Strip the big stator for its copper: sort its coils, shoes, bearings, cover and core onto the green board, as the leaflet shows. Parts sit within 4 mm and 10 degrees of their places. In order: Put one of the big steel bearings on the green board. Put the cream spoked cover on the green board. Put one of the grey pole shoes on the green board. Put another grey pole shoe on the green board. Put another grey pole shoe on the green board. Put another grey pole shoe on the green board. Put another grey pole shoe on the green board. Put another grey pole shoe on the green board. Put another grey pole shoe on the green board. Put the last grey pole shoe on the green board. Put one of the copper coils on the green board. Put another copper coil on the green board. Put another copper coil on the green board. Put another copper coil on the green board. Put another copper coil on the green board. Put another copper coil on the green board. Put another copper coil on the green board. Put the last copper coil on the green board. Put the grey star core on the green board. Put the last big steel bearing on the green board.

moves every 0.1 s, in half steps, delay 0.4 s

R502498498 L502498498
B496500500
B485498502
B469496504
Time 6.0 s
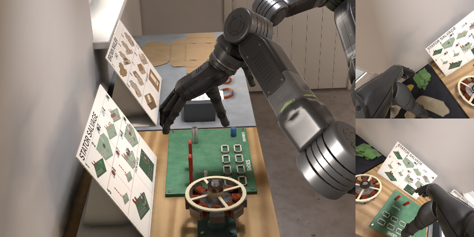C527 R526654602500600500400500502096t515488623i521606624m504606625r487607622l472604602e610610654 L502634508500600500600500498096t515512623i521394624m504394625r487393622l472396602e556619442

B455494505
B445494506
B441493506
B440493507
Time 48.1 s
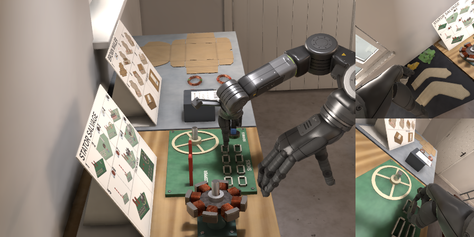C527 R525719643500600500500500600018t515524624i515570625m506545563r490542556l478542551e596654647 L546644466501600500600499502096t515512623i521394624m504394625r487393622l472396602e613643421

R502498500
hold
hold
R502498498
hold
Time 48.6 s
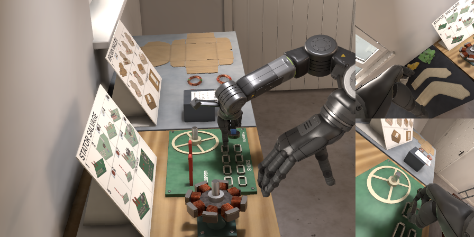C527 R524720644500600500502500600018t515524624i515570625m506545563r490542556l478542551e596655647 L546644466501600500600499502096t515512623i521394624m504394625r487393622l472396602e613643421

hold
R502500500
R502502500
R500508500
R500512500
R500516500
R502516500
R502514500
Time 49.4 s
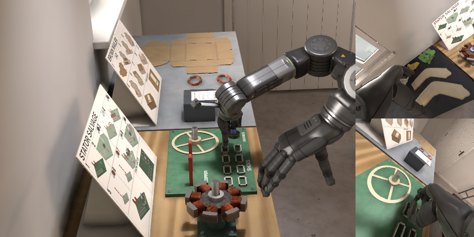C527 R524721644500600501502499600018t515524624i515570625m506545563r490542556l478542551e596656647 L546644466501600500600499502096t515512623i521394624m504394625r487393622l472396602e613643421

R502508498
hold
hold
R502498500
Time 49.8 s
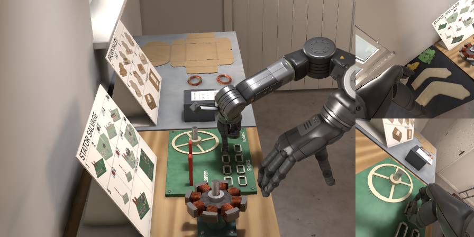C527 R524724644500600501502499600018t515524624i515570625m506545563r490542556l478542551e595657647 L546644466501600500600499502096t515512623i521394624m504394625r487393622l472396602e613643421

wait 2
R502500500t500508498i501492498
Rt501500500i500500501
Rt500499500i500501500
Rt500499500i500501500
R502500500t500498500i500502499
R502498500t500497500i500503500
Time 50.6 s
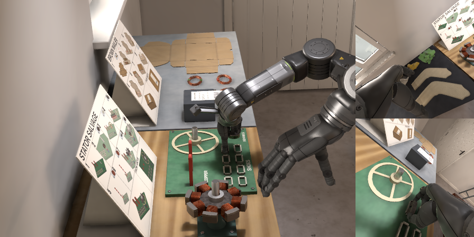C527 R524725644500600501502499600019t515523624i515570625m506545563r490542556l478542551e595658647 L546644466501600500600499502096t515512623i521394624m504394625r487393622l472396602e613643421

R502490500t500497500i500503500
R502478500
R502464500m500499503r500499502l500499501
R502454496500498500500t500499500m500500506r501497503l501498505
R501462484500492500500m500500506r500499506l500499503
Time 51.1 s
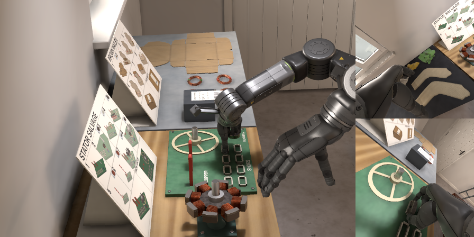C527 R524726644500600501502499600024t515521624i515574625m506545563r490542556l478542551e595658647 L546644466501600500600499502096t515512623i521394624m504394625r487393622l472396602e613643421

R499474466500482500500m500500506r500499504l501498505
R495480435500466500500m500500505r500500503l500500503
R491476407500452500500m500499504r500500502l500500502
R491470389500444500500m500500503r500500502l500500502
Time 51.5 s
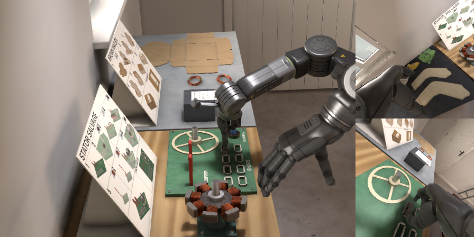C527 R524719644500600501501499600026t515519624i515575625m506544567r490540558l478541554e596656647 L546644466501600500600499502096t515512623i521394624m504394625r487393622l472396602e613643421

R490468381500440500500r500500502
R490468381500440500500r500500502
R491470381500440500500r500500502l501500501e484474469
R490468381498438500500r500500502
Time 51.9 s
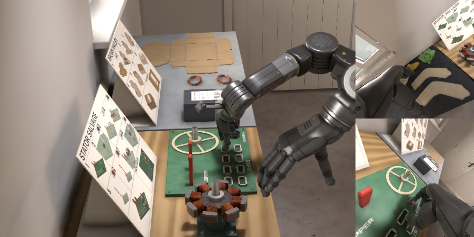C527 R523715631500600501478499597026t515519624i515575625m506543573r490540563l478540557e596653646 L546644466501600500600499502096t515512623i521394624m504394625r487393622l472396602e613643421

R490468381498438500500
R490470381498438500500l500499501
R491474383498440502500
R491482385498442502500
